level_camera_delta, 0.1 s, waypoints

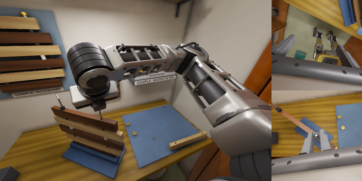R -137 209 275, -29 79 53, 88 0 48, 17. L -340 133 38, 0 100 0, 85 0 53, 110. Base. Head -32 29. Camera 579, 0 48 88, 100 0 0

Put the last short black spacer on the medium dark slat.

R500544500500500500483 L500500500 B500500500 E499502
